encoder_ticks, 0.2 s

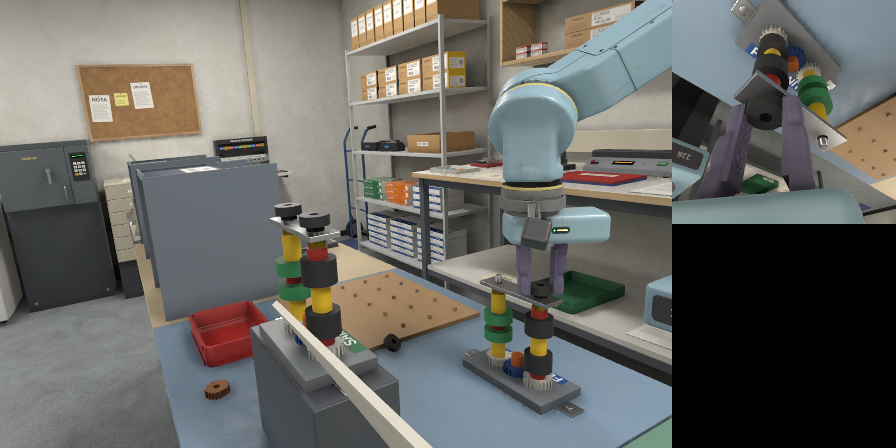R joints -34 44 -56 102 24 68 66, 564 -28 143, 0 -1 -100, 83 -56 1, 24. Torso joints 534. Camera 981 324 344, -42 -88 -22, -89 45 -8
1665,2547,1409,3213,2321,2817,2801,24,534

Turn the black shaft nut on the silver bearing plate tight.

1664,2549,1407,3213,2324,2818,2809,18,534
